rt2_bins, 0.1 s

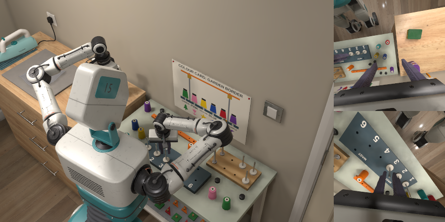R 394 -20 95, 15 9 -98, -54 84 0, 22. L 442 310 326, 9 -1 -100, 14 99 0, 90. Base. Camera -547 -761 1554, 57 43 -70, 56 -83 -6

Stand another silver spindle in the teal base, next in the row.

0 128 126 138 128 128 128 211 128 128 128 128 128 128 76 128 128 128
